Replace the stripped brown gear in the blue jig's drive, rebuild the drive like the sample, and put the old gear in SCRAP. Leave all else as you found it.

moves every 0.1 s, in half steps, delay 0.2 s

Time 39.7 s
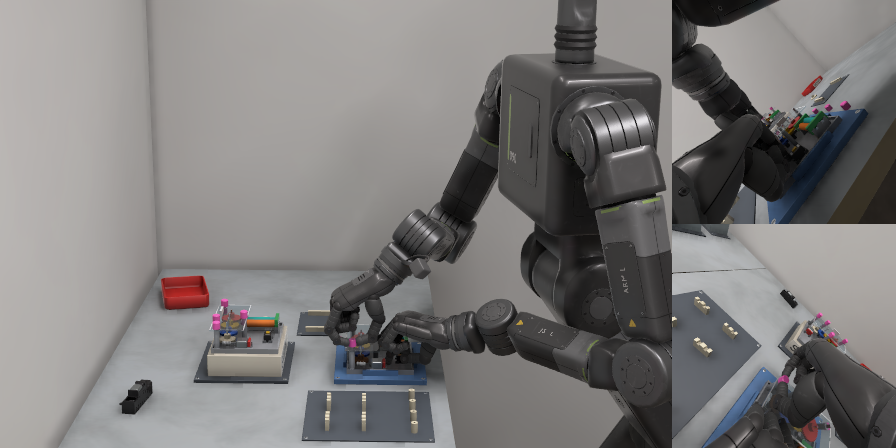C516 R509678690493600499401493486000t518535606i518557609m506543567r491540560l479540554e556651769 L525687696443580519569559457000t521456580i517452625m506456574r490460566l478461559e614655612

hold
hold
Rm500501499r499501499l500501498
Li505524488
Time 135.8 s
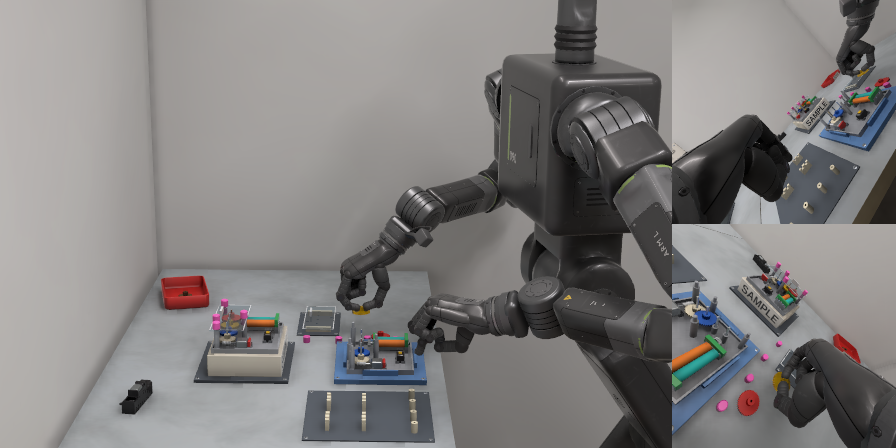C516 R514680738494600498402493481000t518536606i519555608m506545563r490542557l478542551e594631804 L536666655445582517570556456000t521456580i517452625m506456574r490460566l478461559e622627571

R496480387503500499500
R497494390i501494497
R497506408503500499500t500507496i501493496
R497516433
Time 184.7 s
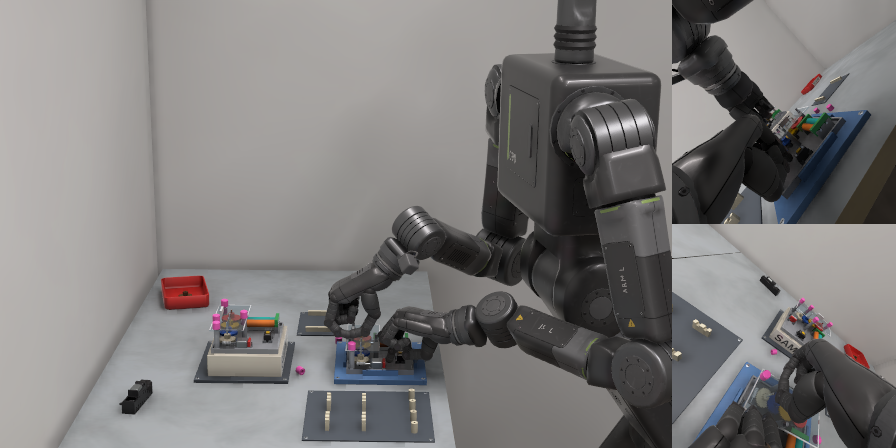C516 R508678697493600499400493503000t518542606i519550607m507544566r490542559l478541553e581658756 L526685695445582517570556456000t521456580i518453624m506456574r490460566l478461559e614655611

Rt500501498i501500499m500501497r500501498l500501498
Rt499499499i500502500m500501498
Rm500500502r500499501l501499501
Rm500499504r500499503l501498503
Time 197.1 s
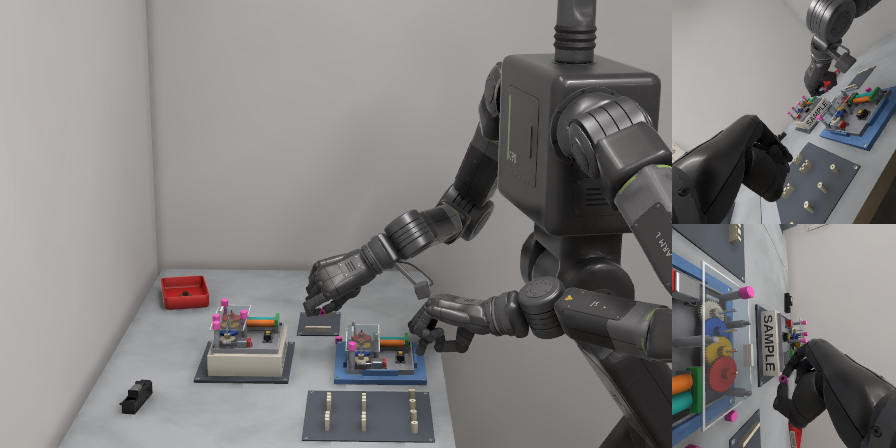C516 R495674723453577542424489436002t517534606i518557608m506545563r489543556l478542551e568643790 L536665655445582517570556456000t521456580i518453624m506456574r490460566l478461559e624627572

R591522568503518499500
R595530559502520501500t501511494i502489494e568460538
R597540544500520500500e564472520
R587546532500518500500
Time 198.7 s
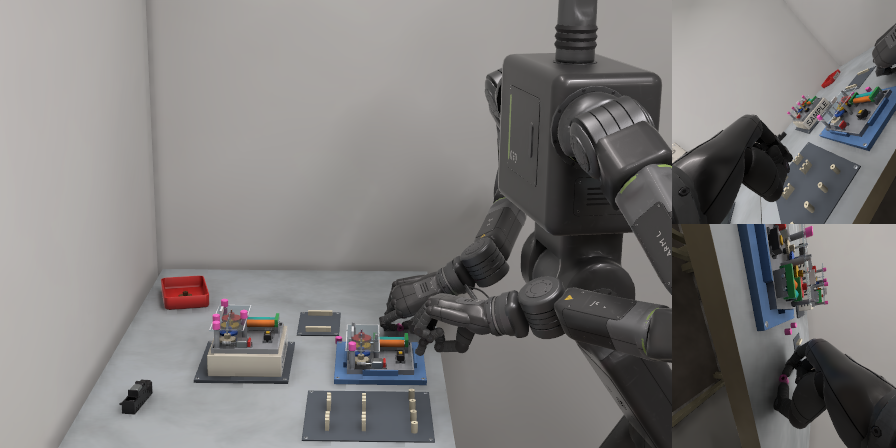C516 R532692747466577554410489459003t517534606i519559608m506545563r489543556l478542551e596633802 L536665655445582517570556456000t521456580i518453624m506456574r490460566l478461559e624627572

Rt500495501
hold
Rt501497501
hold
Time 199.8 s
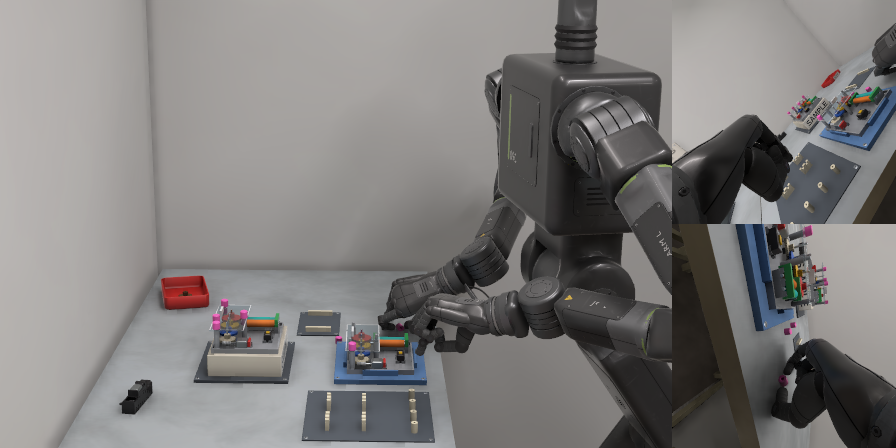C516 R532692747467578554409490459012t516527606i518563608m506545563r489543556l478542551e596633802 L536665655445582517570556456000t521456580i518453624m506456574r490460566l478461559e624627572

R496490503467504489500t500503500m500499505r500499502l500500503
R497492501464504488500m500500506r500498506l500499503
R497492501464504488500t500502500m500500506r500499504l501498506
R496492503465504486500m500500506r500499507
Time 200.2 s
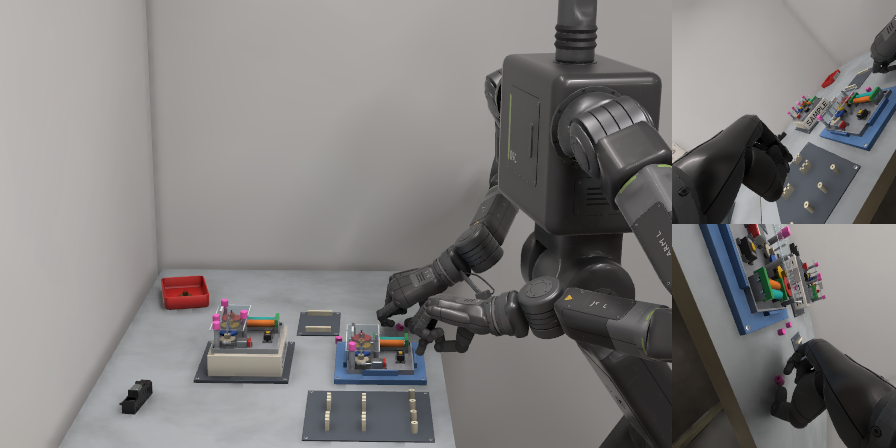C516 R532690747473588539408488463010t517529607i518564608m506544566r490542557l478541553e595628807 L536665655445582517570556456000t521456580i518453624m506456574r490460566l478461559e624627572

R498494504465504486500m500499505l500500503
R497494501465504486500r500499503l500500502e472444535
R497496501464506488500r500500502
R497496501464506488500m500500501
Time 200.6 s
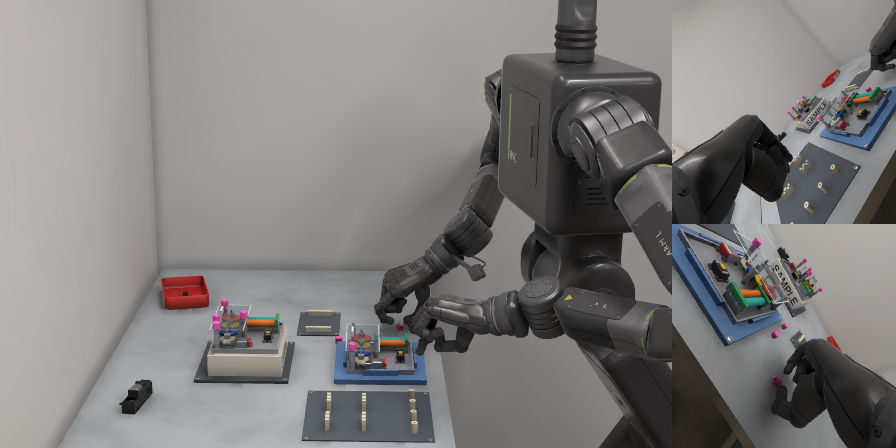C516 R532690747482597517406488469009t517530607i518564608m506544573r490541565l478540558e591618814 L536665655445582517570556456000t521456580i518453624m506456574r490460566l478461559e624627572

R499498502464504488500l501500501
R499498502465504486500
R497498501465504486500
R497498501464504488500
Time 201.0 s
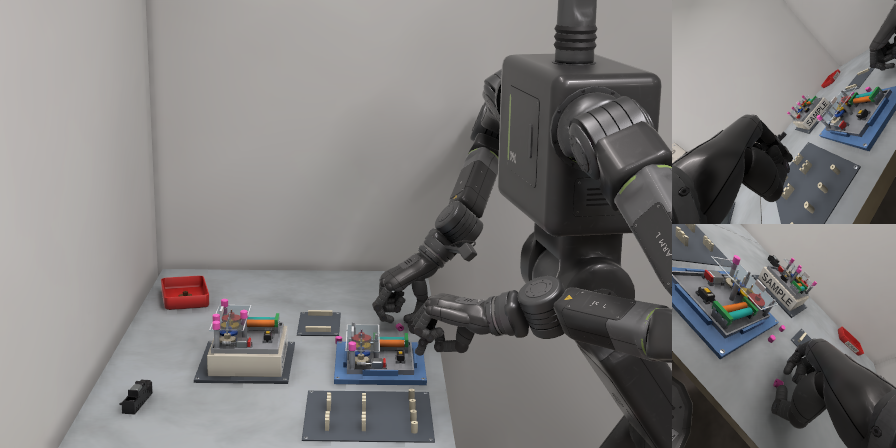C516 R532689746491599493404489475008t517530607i518564608m506543574r490540566l478539559e586607820 L536665655445582517570556456000t521456580i518453624m506456574r490460566l478461559e624627572

R496500503465504488500
R499502502470504489500
R498500499477502492500
R498500499488502496500
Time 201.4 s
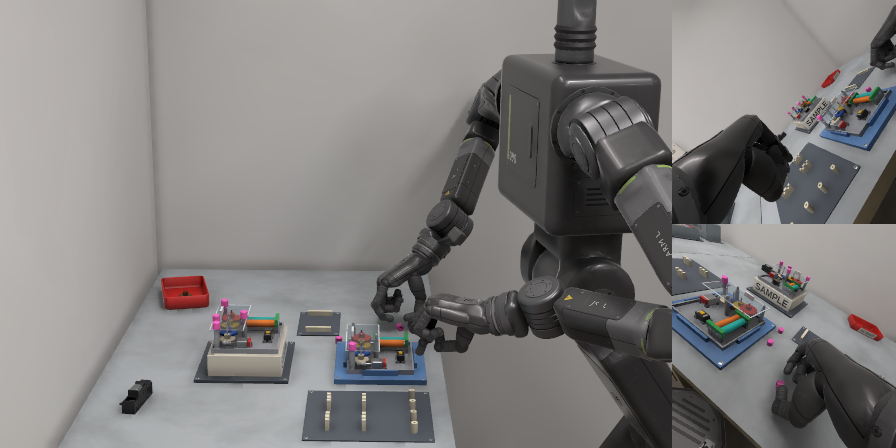C516 R532689745499595469402492480008t517530607i518564608m506543574r490541566l479539559e584600822 L536665655445582517570556456000t521456580i518453624m506456574r490460566l478461559e624627572

hold
hold
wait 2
R497498496
hold
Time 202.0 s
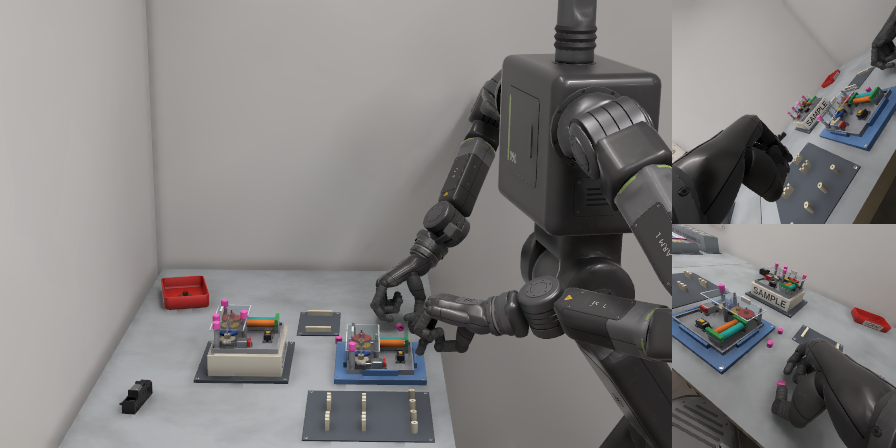C516 R532689745501592462402494482008t517530607i518564608m506543574r490541566l479539559e586599822 L536665655445582517570556456000t521456580i518453624m506456574r490460566l478461559e624627572

hold
hold
R499510497
R497518496
R497520496
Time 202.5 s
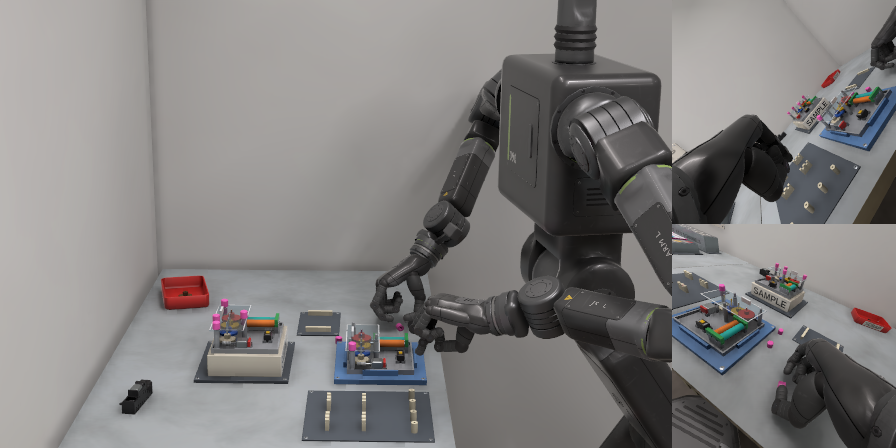C516 R532689745501592462402493482008t517530607i518564608m506543574r490541566l479539559e586599822 L536665655445582517570556456000t521456580i518453624m506456574r490460566l478461559e624627572

R498514499t500503500i500497500
R500508500t500505500i500494500
R498504499
Ri501494500
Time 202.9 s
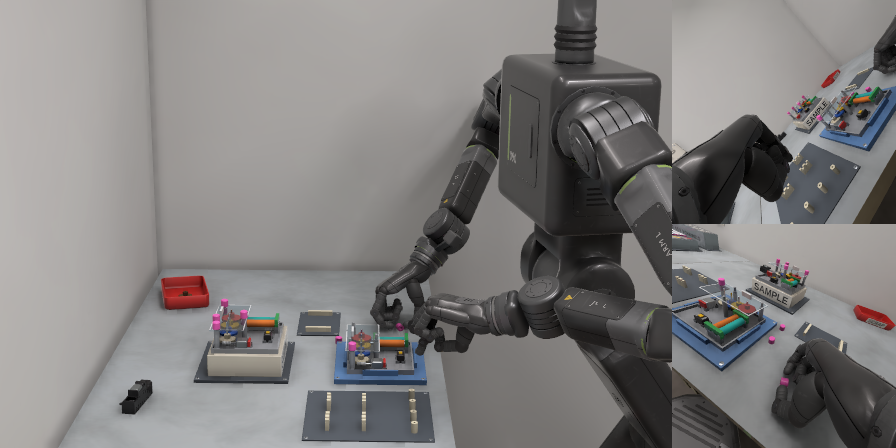C516 R532693745501592462402493482007t517531607i518563608m506543574r490541566l479539559e587603821 L536665655445582517570556456000t521456580i518453624m506456574r490460566l478461559e624627572

Rt500499500i500499499
Rt500501498i501496497m500500499r500500499l500500499
Rt501505497i502492495m500500497r500500497l500500497
Rt501507496i502491495
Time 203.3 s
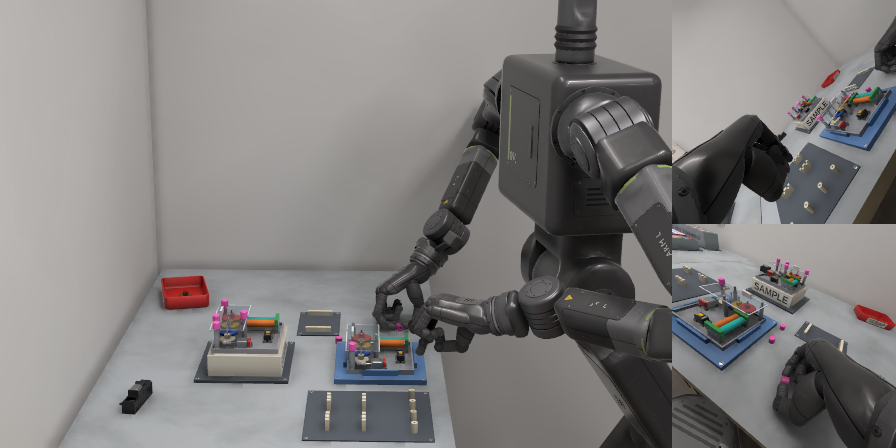C516 R532693745501592462402494482002t518534606i518558608m506543574r490541566l479539559e587603821 L536665655445582517570556456000t521456580i518453624m506456574r490460566l478461559e624627572

R498498499t500503498i500496498m500500497r500500497l501501497
R499494497t500504499i500496499m500500497r500500497l501501498
R499490497m500500497l501501498e491488504
Rm500500497r500500497l500500498
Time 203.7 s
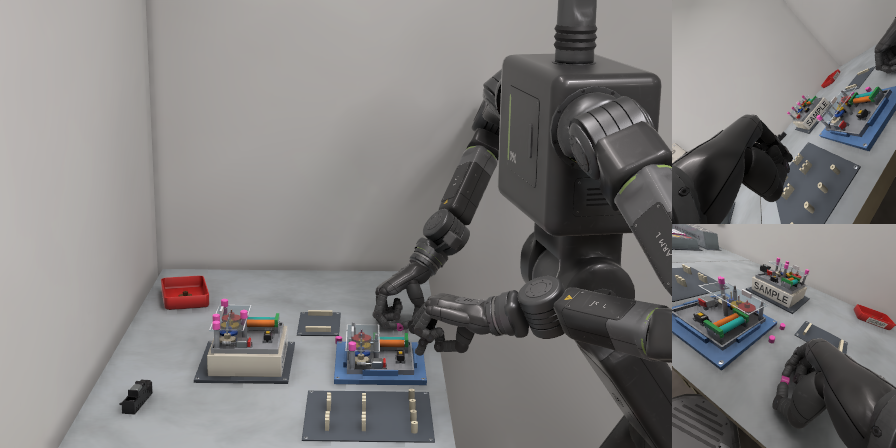C516 R532693745501593462402494482001t518534605i519556607m506543571r490540563l479540556e587603821 L536665655445582517570556456000t521456580i518453624m506456574r490460566l478461559e624627572

Rt500504498m500500497l500500498
Rm500500497r500501497l500500498
R498498499
Rm500500497r500501497l500501498
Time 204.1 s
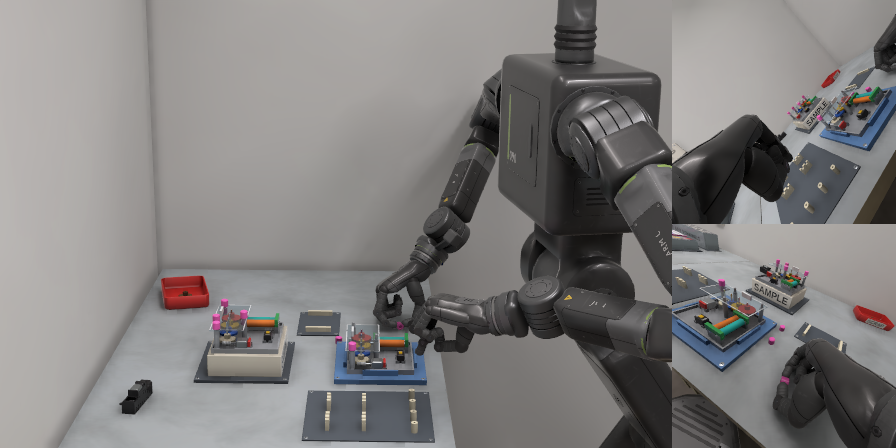C516 R532692745501593462402494482001t518534606i518557608m507544567r490540560l479540554e586602822 L536665655445582517570556456000t521456580i518453624m506456574r490460566l478461559e624627572

R496498498504500500500
R499498497512500502500
R497496496522500505500m500501499r500501499
R499494497530500507500
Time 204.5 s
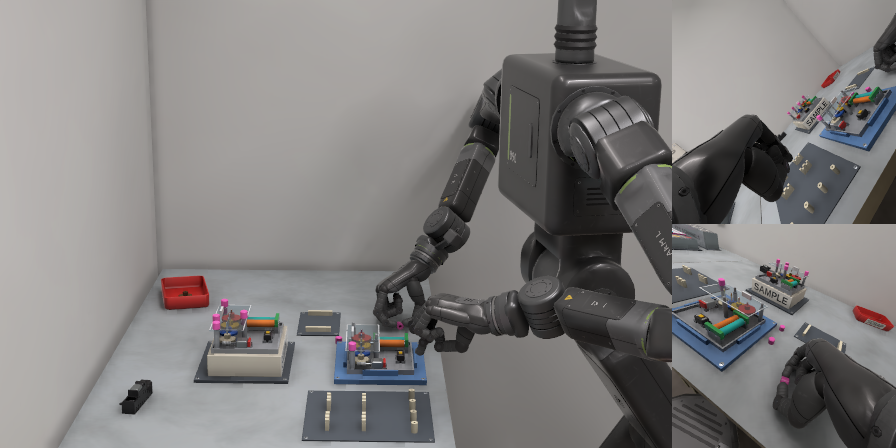C516 R532692745501593464402494481001t518534606i518557608m507544564r490541557l478541551e586602822 L536665655445582517570556456000t521456580i518453624m506456574r490460566l478461559e624627572

R499494497537500508500
R500494496539500507500
R500496496539500507500
R499496497541500508500
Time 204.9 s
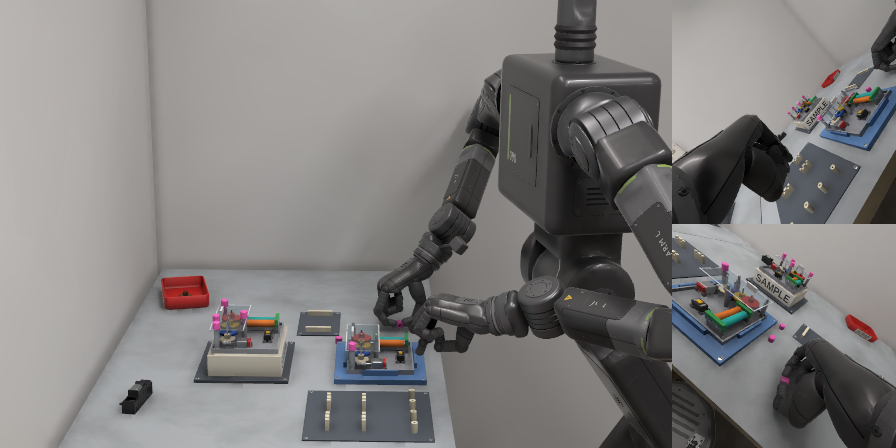C516 R532691745496599484402493480001t518534606i518557608m507544563r490542556l478541551e584604821 L536665655445582517570556456000t521456580i518453624m506456574r490460566l478461559e624627572

R499496497541500508500
R498496495538500509500
R497498496538500509500
R499500497539500507500
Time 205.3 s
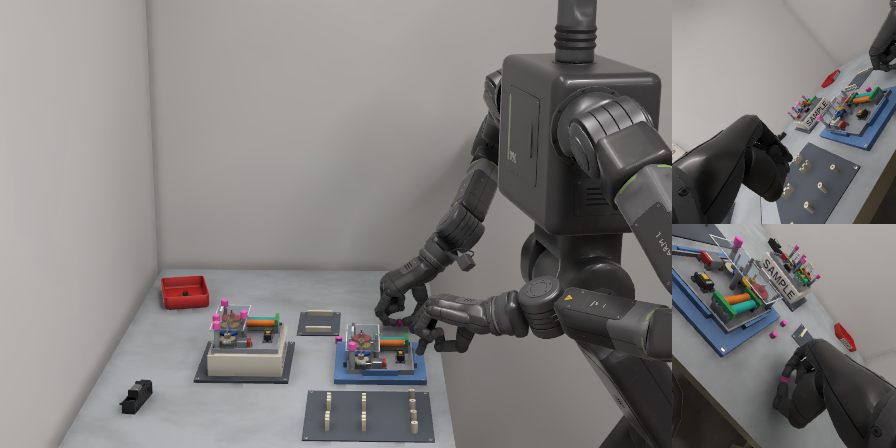C516 R532690746491599512403493478001t518534606i518557608m507544563r490542556l478541551e587615816 L536665655445582517570556456000t521456580i518453624m506456574r490460566l478461559e624627572

R499500497541500508500
R499500497541500508500e509558453
R499502497538500509500
R497502496538500509500
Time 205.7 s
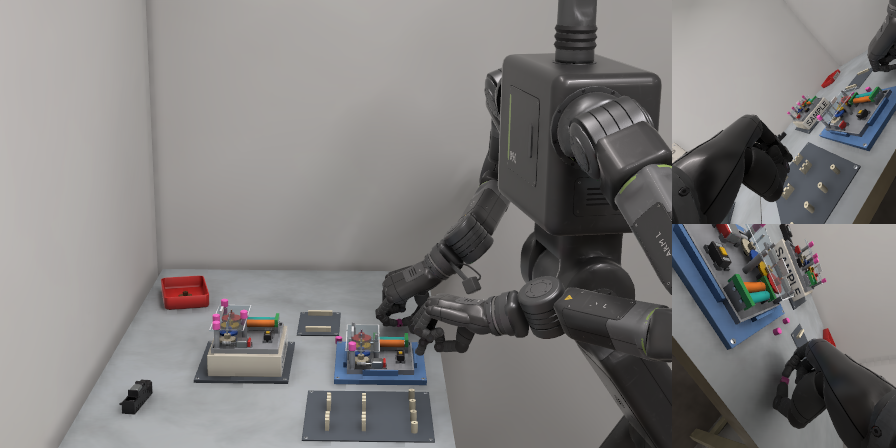C516 R532690746485592537403494476001t518534606i518557608m507544563r490542556l478541551e590628808 L536665655445582517570556456000t521456580i518453624m506456574r490460566l478461559e624627572

R499504497539500507500
R500504496539500507500
R499506497538500509500
R499506497540500510500
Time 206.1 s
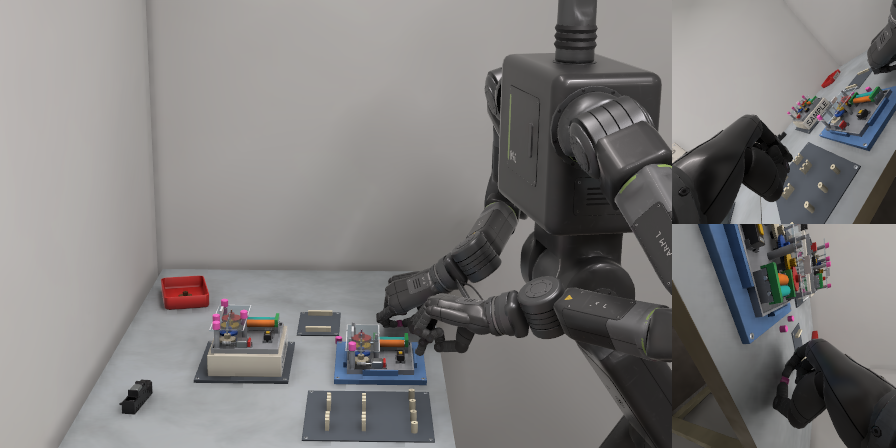C516 R532690747481579558403495475001t518534606i518557608m507544563r490542556l478541551e591638798 L536665655445582517570556456000t521456580i518453624m506456574r490460566l478461559e624627572

R499504497537500508500
R499502497528500506500
R498504499519500503500
R498506499e492506494
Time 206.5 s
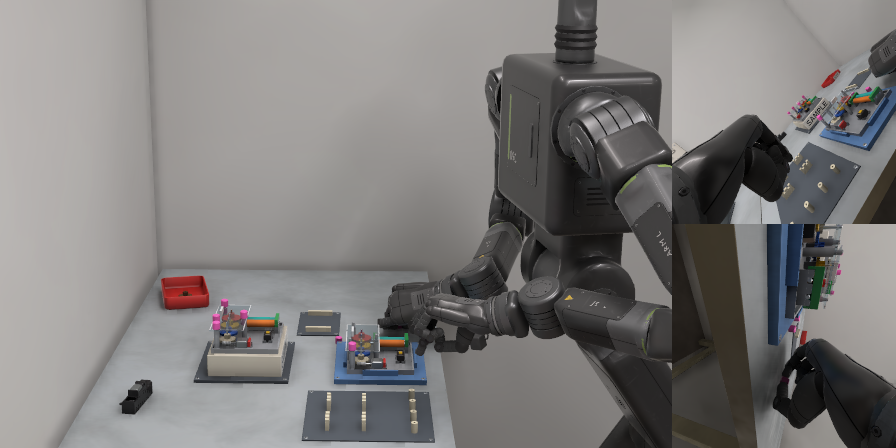C516 R532690747476558578404496474001t518534606i518557608m507544563r490542556l478541551e592645789 L536665655445582517570556456000t521456580i518453624m506456574r490460566l478461559e624627572

R497506501503500499500
hold
R499502502t500502499i500498499
Rt501500500i500499500
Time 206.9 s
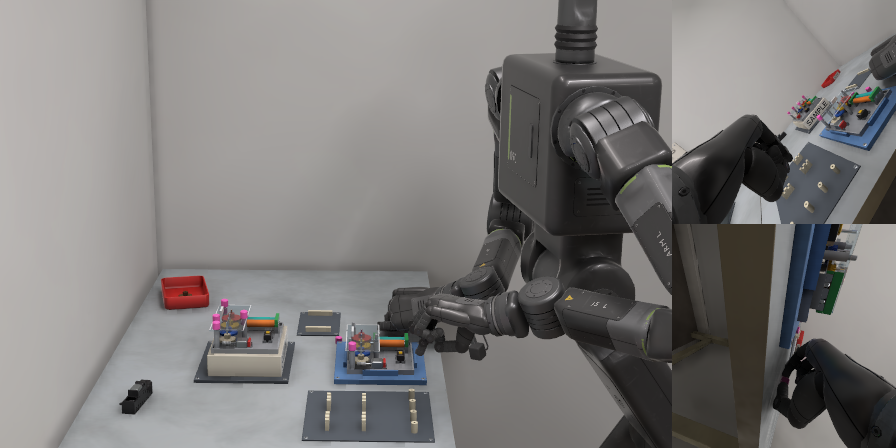C516 R532691747476553581404497473001t518534606i518557608m507544563r490542556l478541551e591647787 L536665655445582517570556456000t521456580i518453624m506456574r490460566l478461559e624627572

Rt501499500i500501500
Rt501498500i500502499
Rt501496501i500502499
Rt501496502i500503500
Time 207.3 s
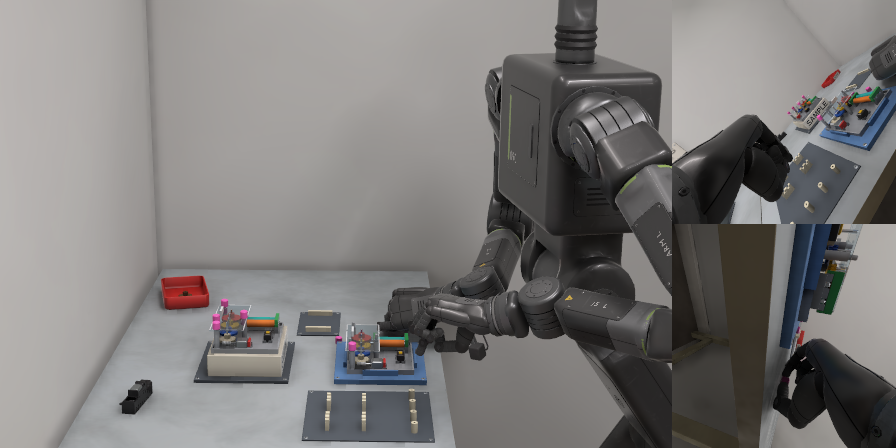C516 R532691747476553581404497473002t517534606i518558608m507544563r490542556l478541551e591647787 L536665655445582517570556456000t521456580i518453624m506456574r490460566l478461559e624627572

Rt501494501i500503500
Rt501494501
hold
Rt501497501
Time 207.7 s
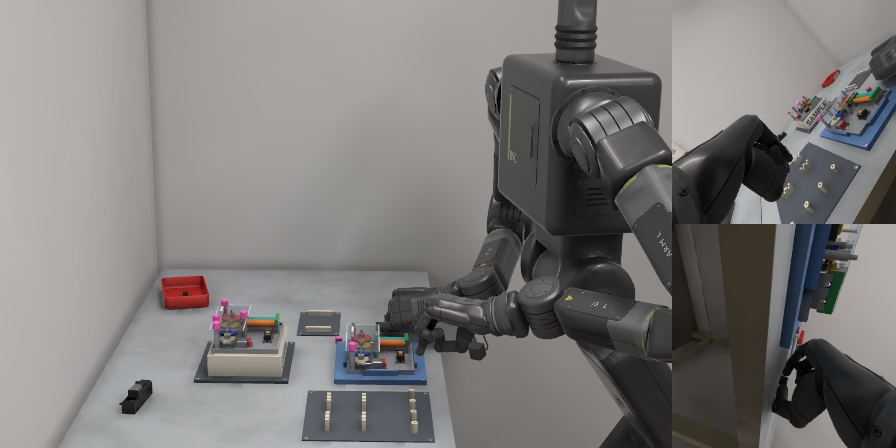C516 R532691747476553581404497473008t517530606i518561608m507544563r490542556l478541551e591647787 L536665655445582517570556456000t521456580i518453624m506456574r490460566l478461559e624627572

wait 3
R499498502t502499500
R499494502496500500500
R499490502488500498500
R496486503477502497500t500500501i499501500m500500501r500500501l500500501
